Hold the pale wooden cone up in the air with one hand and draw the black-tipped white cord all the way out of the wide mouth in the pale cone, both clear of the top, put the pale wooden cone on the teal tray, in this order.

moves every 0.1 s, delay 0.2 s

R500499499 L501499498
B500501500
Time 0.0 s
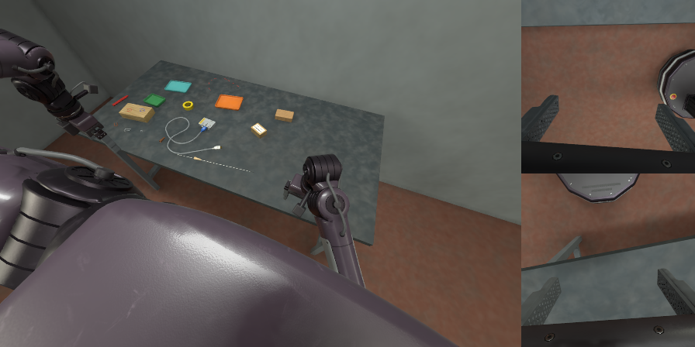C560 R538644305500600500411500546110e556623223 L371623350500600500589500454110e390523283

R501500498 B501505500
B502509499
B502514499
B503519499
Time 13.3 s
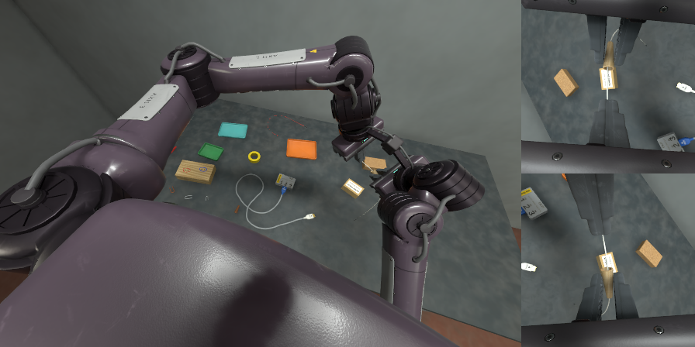C560 R584614317508581557575457550012e568623218 L574610327547588503424542450000e469555335

R498499499
hold
hold
hold
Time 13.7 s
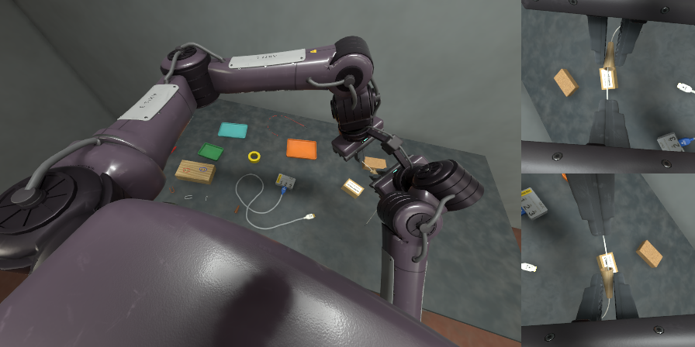C560 R584614317508581557575457550012e568623218 L574610327547588503424542450000e468555335

R499500499
hold
hold
hold
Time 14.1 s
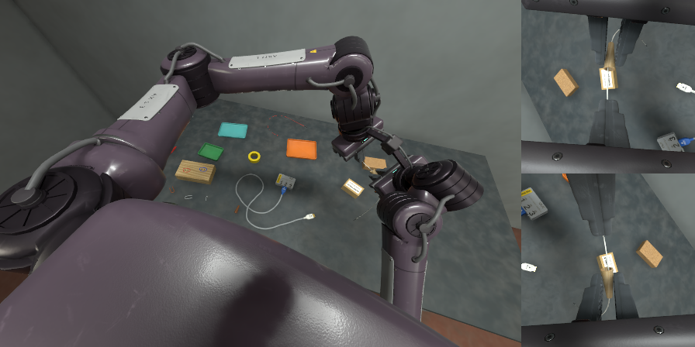C560 R584614317508581557575457550012e568623218 L574610327547588503424542450000e468555335

hold
hold
hold
hold
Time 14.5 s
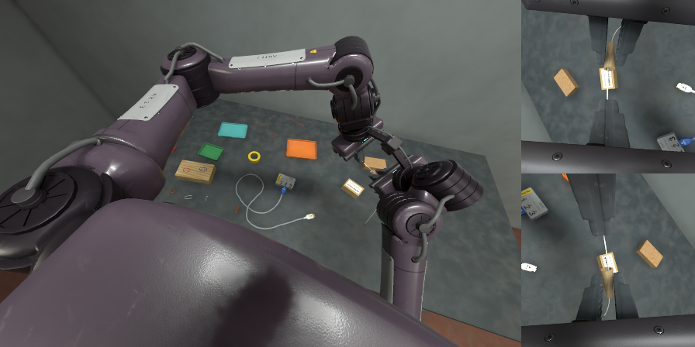C560 R584614317508581557575457550012e568623218 L574610327547588503425542450000e468555335

hold
hold
hold
hold
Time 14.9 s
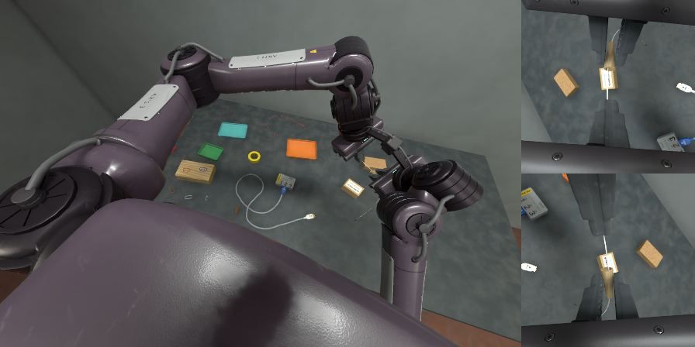C560 R584614317508581557575457550012e568623218 L574610327547588503425542450000e468555335

hold
hold
R501499497 L494497505
R503499495 L488493512
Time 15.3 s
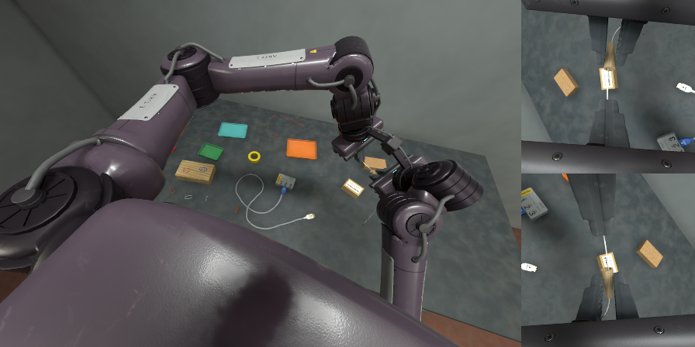C560 R584614317508581557575457550012e568623218 L574610327547588503425542450000e468555335

R504499492 L482489519
R506499490 L478488523
R507499489 L477487525
R508500489 L477487526
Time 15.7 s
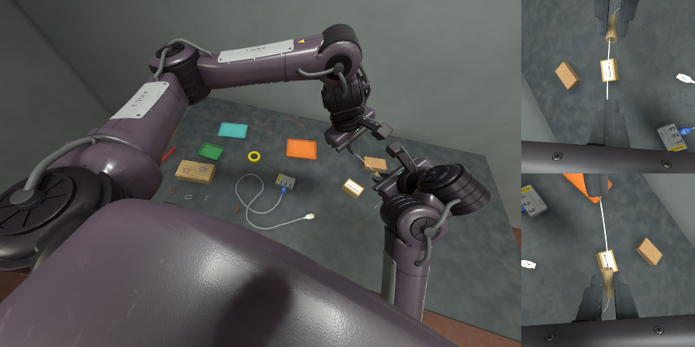C560 R585614314508581558575457550012e567623217 L568607334547588503425542450000e464554335

R508500489 L477486527e479485501
R508500489 L477486526e479480500
R508499489 L476486526e480481499
R508499489e495501499 L476487526e483484498
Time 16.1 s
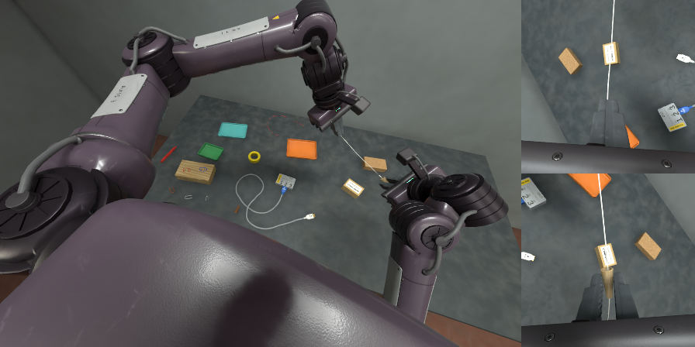C560 R589614310508581557575457550012e565623214 L559602344548588503425543450000e454550336

R508500489 L477487526
R508500489 L477487525
R508499489 L478486526e489486497
R508499489 L478486526e489483496
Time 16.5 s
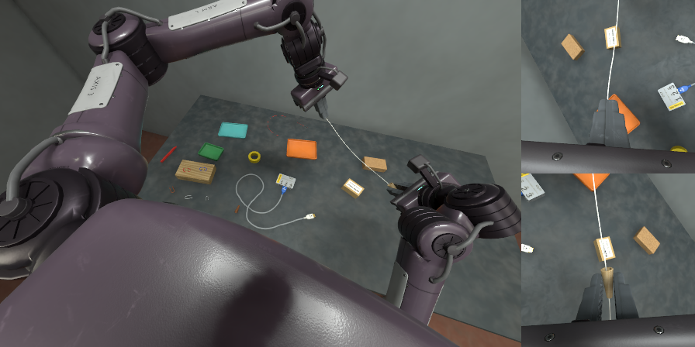C560 R593614306508581558575457550012e562624213 L548595357548588503425543450000e445543335

R508499489 L477486525
R508500489 L478488523
R506500491 L484490518e497491498
R504500494 L489494511e499488498
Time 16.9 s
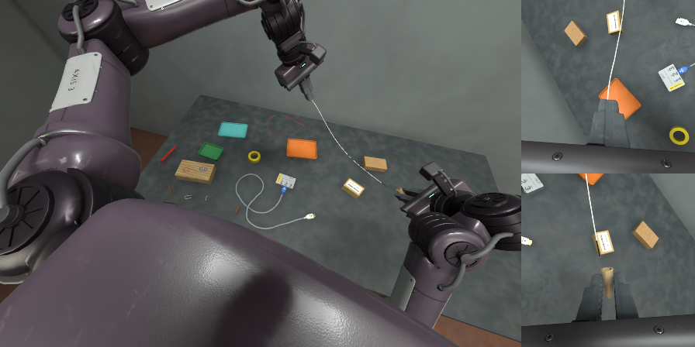C560 R597613301508581558575457550012e560624212 L538589369548588503425543450000e440538333

L495496505
R501499498
hold
hold
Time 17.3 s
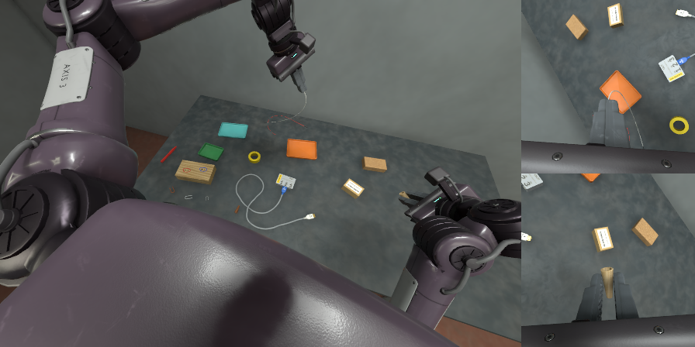C560 R599614300508581557575457550012e559624212 L534587374548588503425543450000e438535332

hold
hold
hold
L500499497
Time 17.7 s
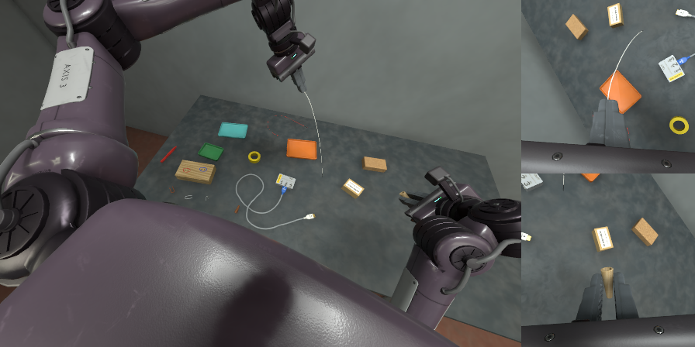C560 R599614300508582557575457550012e559624212 L534588374548588503425542450000e438535332

hold
hold
hold
hold
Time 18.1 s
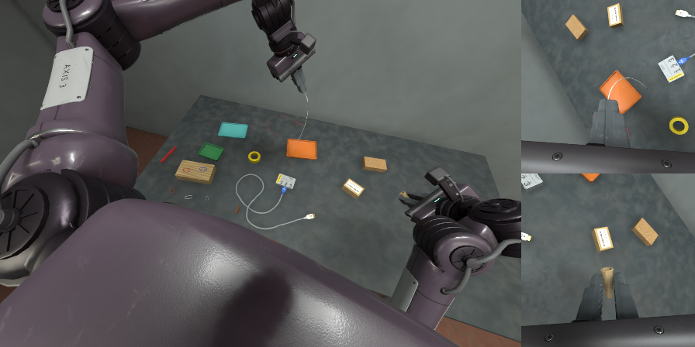C560 R599614300508582557575457550012e559624212 L534587373548588503425542450000e438535332

hold
hold
hold
hold
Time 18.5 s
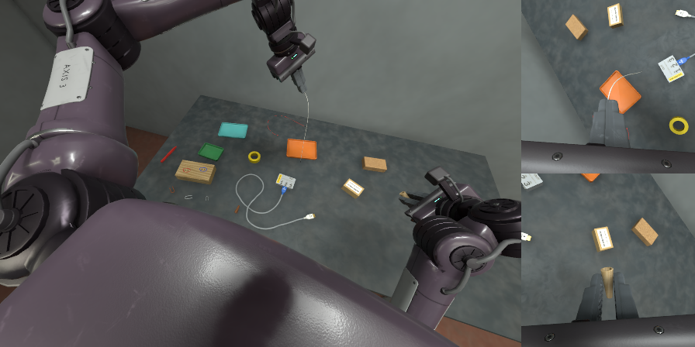C560 R599614300508582557575457550012e559624212 L534588373548588503425542450000e438535332

hold
hold
hold
hold
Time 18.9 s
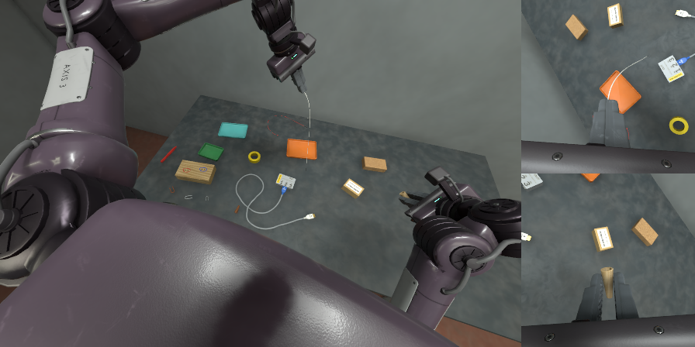C560 R599614300508582557575457550012e559624212 L534587373548588503425542450000e438535332

hold
hold
hold
hold
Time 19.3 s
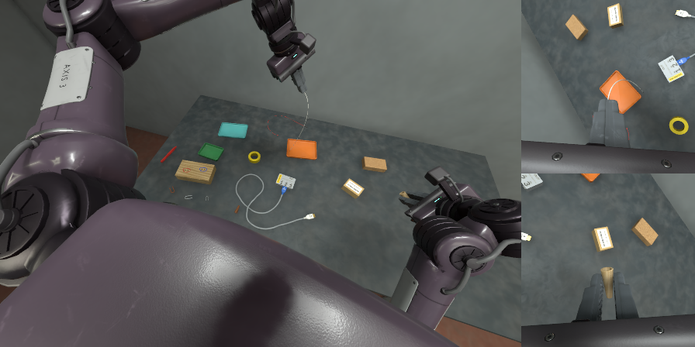C560 R599614300508582557575457550012e559624212 L534587373548588503425542450000e438535332

hold
R502501499500501501500 L508502491499499500500
R504503500499501501500 L518505482498498501500
R508506501498502501500 L528509473497497501500
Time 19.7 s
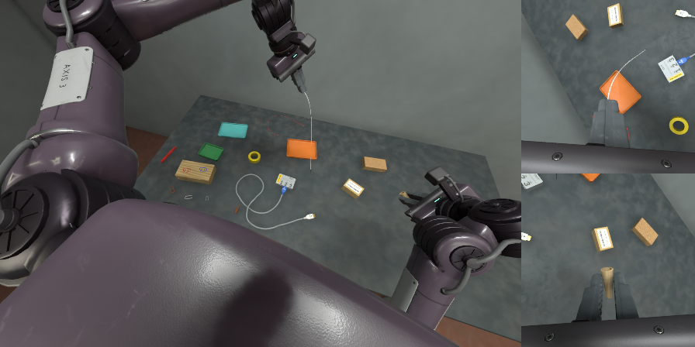C560 R599614300508582557575457550012e559624212 L534588373548588503425542450000e438535332

R511509501498503502500 L536513466495495501500
R512510501498504502500 L538517463494495501500
R512510501497504502500 L536520464495495501500
R512510501497504502500 L533524465494494500500
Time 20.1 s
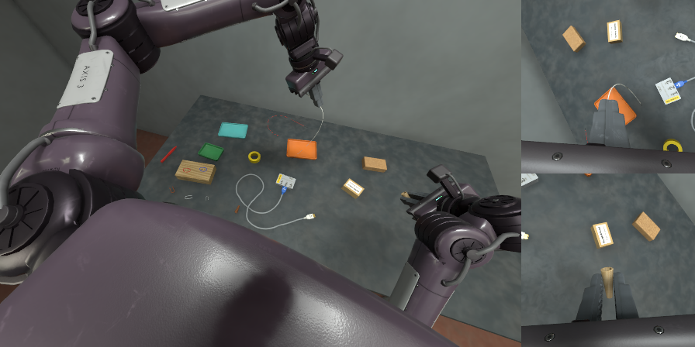C560 R602617301508583555578461548012e559624214 L547593361546589500427538443000e445537334

R513511502497504503500 L531528466494494500500e526514502
R514512503496505503500 L527533469494494501500e526516501
R514513503496505503500 L524537471493493501500e525520500
R516514503496505503500 L520542475493493501500e523523500
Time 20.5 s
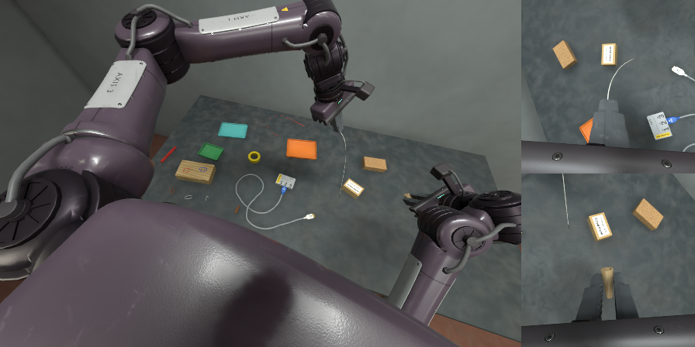C560 R608622302508586550583466545012e561624217 L562605347545589496432532434000e456542336

R516514504496505503500 L516546478493493501500e519525497
R516514503496505503500 L510549482493494500500
R516514503496505503500 L505549485493494500500
R516514504496506503500 L501551488494494501500
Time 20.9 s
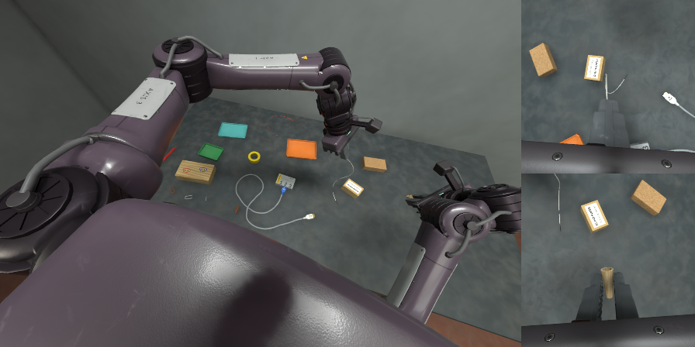C560 R615629304507590543587473541012e564623221 L571624337544589491439522424000e466552335

R516514504495506503500 L498552491494494501500
R516515503495505503500 L496552494495494500500
R517515503496505503500 L494553496495494500500
R517515504496506503500 L493552496495495501500e506525491
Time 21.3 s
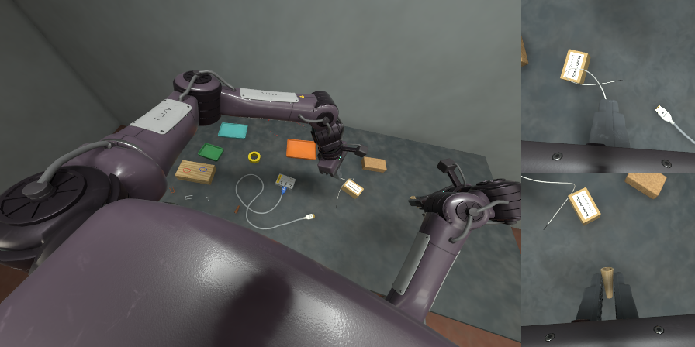C560 R623636306506593536592481535012e567621226 L572648332544589486446514417000e469565333

R517515504495506504500 L492551497495495501500e508523490
R518516504495506504500 L493550498495495500500e509525488
R519516504496506503500 L494548496495495500500e512525486
R517515504496506503500 L496540496496496500500
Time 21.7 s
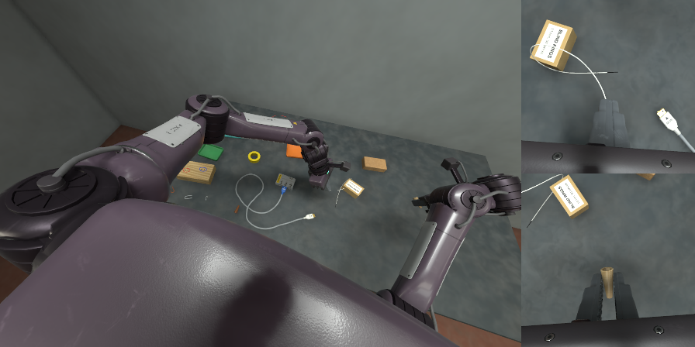C560 R631643308503596529595489528012e572619232 L569671331544588482453506412000e471576329

R514512503496505503500 L498531495497497500500
R510508502497503501500 L500520495
R505504501498502500500 L500512496499499500500
R501501500 L500504498500499500500
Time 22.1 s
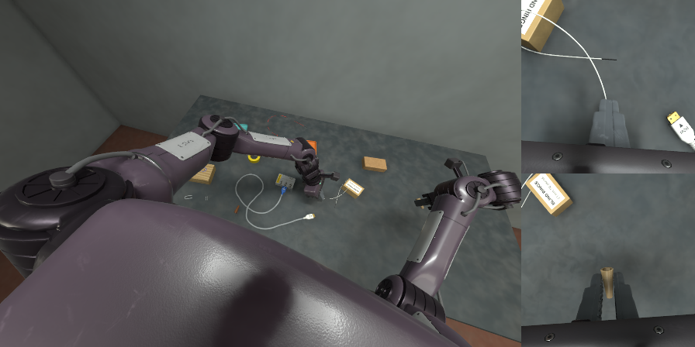C560 R638649310500597522598495521012e576615239 L568687329545587479458500409000e475586323

R500499499
hold
hold
hold
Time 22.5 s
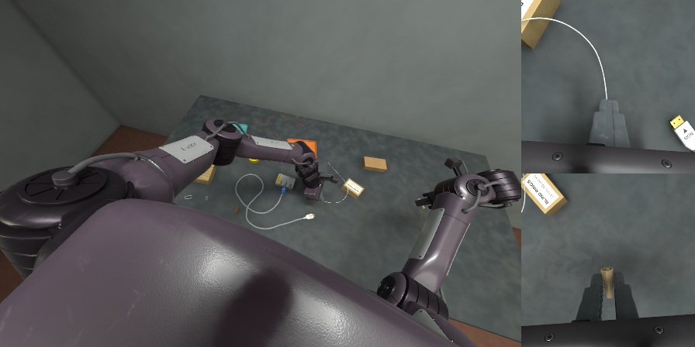C560 R639650311501598521598495519012e577614240 L569689329545587480459500409000e477588322

hold
L498499500
L498499501
hold
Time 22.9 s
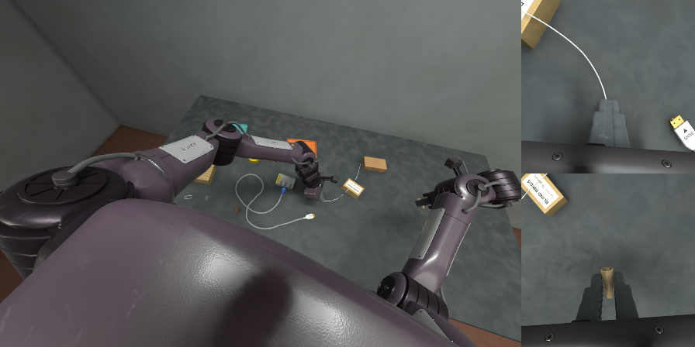C560 R639650311501598521598495519012e577614240 L568689329545587480459500409000e477587322

hold
L498499499
hold
hold
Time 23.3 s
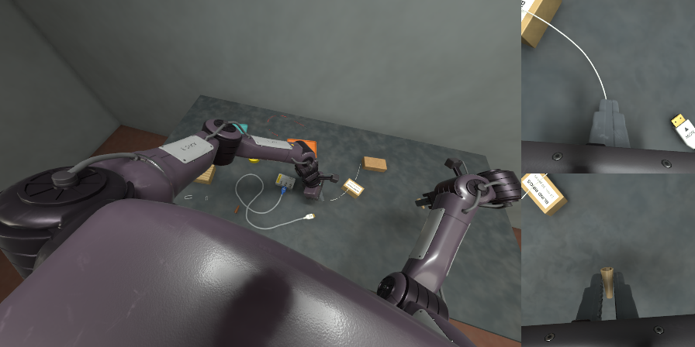C560 R639650311501598521598495519012e577614240 L568689329545587480459500409000e477587322

hold
hold
L499499499500500500540
L499499499500500500540
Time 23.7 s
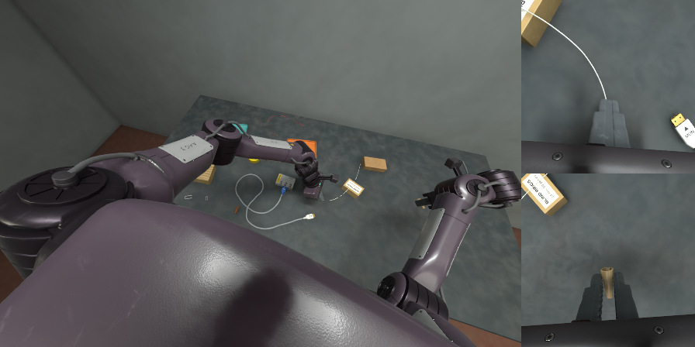C560 R639650311501598521598495519012e577614240 L568689329545587480459500409000e477587322

L499499499500500500540
L499499499500500500540
L499499499500500500536
hold
hold
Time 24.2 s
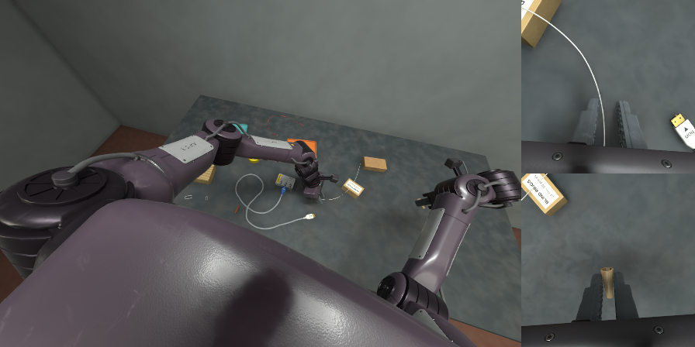C560 R639650311501598521598495519012e577614240 L568689329545587480459500409028e477587322

hold
L497493500
L494483501
L492470503
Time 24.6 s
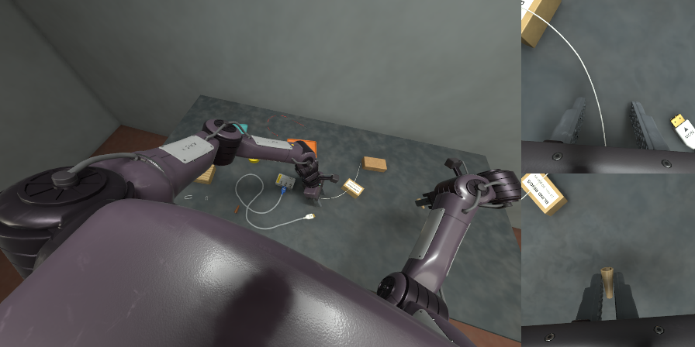C560 R639650311501598521598495519012e577614240 L568689329545587480459500409050e477587322

L488457505
L486449505
L486447505e477473515
L488451504
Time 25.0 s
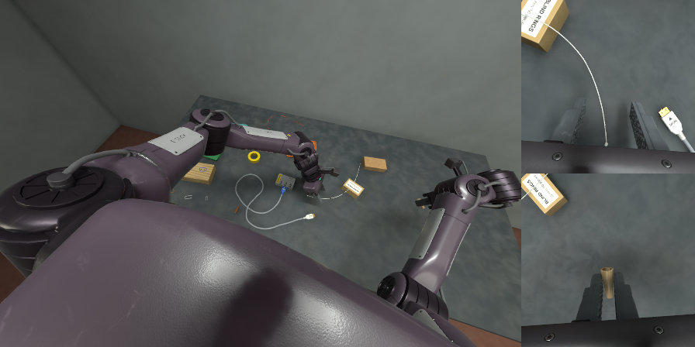C560 R639650310501598521598495519012e577614240 L565677330545587480459500409050e469582327

L490462503
L494476502
L497489501
hold
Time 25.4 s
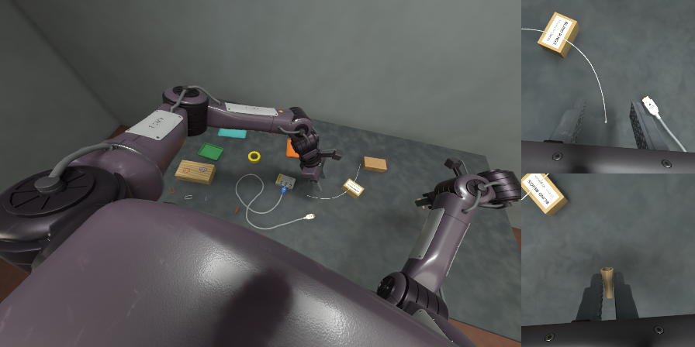C560 R639650310501598521598495520012e577614240 L561659332545587480459501409050e459572332

hold
hold
B501501504
B504503512
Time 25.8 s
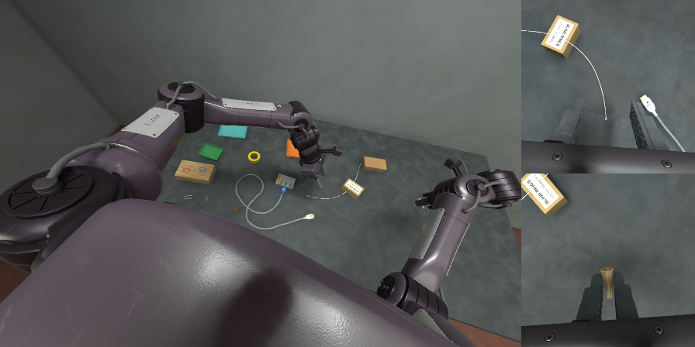C560 R639650311501598521598495519012e577614240 L560654333545587480459500409050e458571332

R498499500 B507505522
R498499502500500500500 L498500501 B510506532
B512508541
R498499500 B514510549
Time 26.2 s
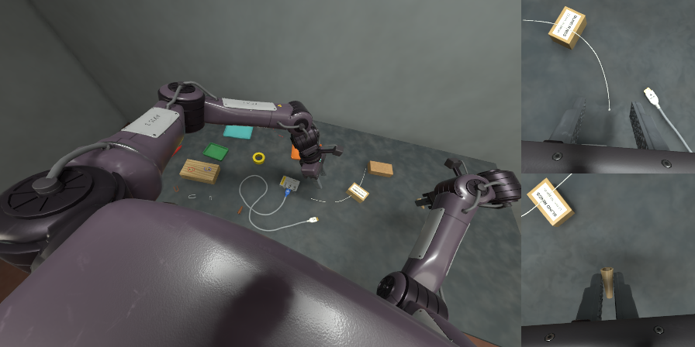C559 R639651311500598521598495519012e577614240 L560654334545587480459500409050e459571333

B516511555
B518513562
B520514568
B521515573
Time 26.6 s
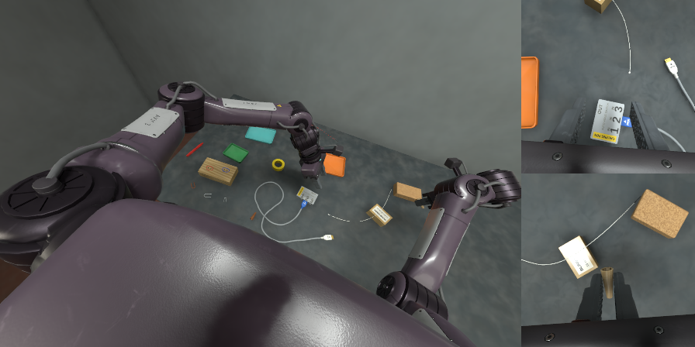C560 R639651311500598521598495519012e577614241 L560655333545587480459500409050e458571333

B522516576
B522517579
B523517580
B523517580
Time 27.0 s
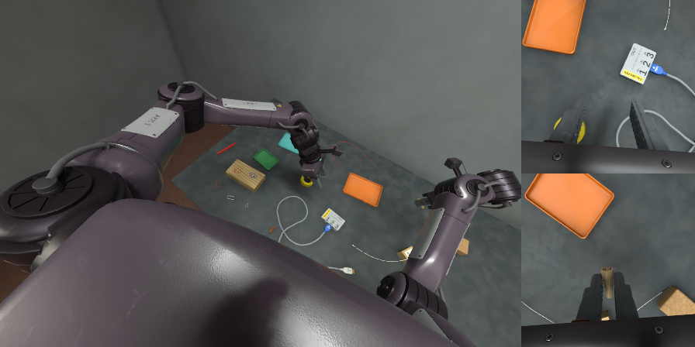C560 R639651311500598521598495519012e576614241 L559655333545587480459500409050e458571333

B522516578
B521516576
B521515573
B520514568
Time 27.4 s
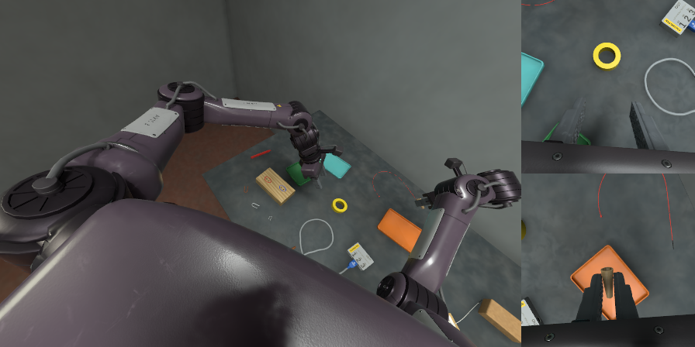C560 R639651310500598521598495519012e577614240 L560655333545587479459500409050e458571332

B518513563
B517511557
B515509549
B512508541
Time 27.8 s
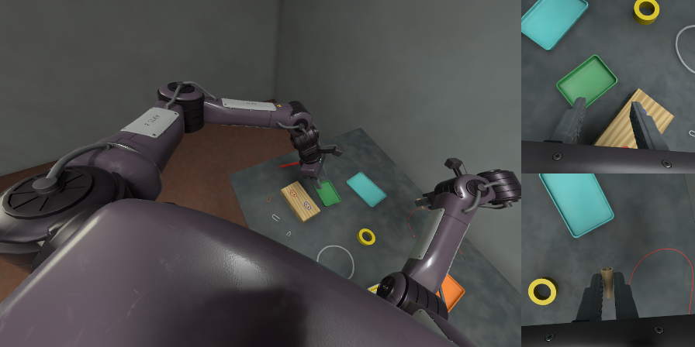C560 R639650310500598521598495519012e577614237 L560655333545587479459500409050e460571332

B509507532
B507505523
B504502513
hold
